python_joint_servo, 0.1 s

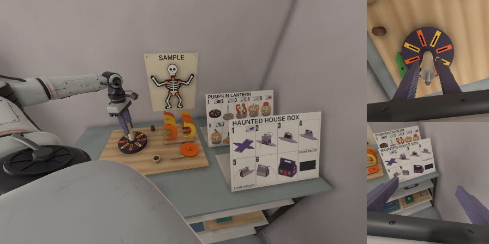R joints 77 105 -14 112 -47 88 6, 311 -353 512, 69 45 -57, 48 -87 -12, 128. L joints 65 109 -73 93 -82 83 -60, 258 638 123, 0 0 -100, -70 -71 0, 38. Torso joints 400. Base. Head 47 36. Camera 129 65 535, 55 60 -58, 74 -68 0
right.servo_j([1.343, 1.832, -0.250, 1.952, -0.819, 1.539, 0.113])
right.gripper.move(0.128)
left.servo_j([1.129, 1.909, -1.269, 1.627, -1.433, 1.447, -1.045])
left.gripper.move(0.038)
torso.move(0.400)
base.move(0.000, 0.000, 0.000)
head.move(0.827, 0.624)

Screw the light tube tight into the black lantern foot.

right.servo_j([1.340, 1.830, -0.245, 1.951, -0.820, 1.540, 0.115])
left.servo_j([1.103, 1.913, -1.253, 1.626, -1.423, 1.438, -0.559])
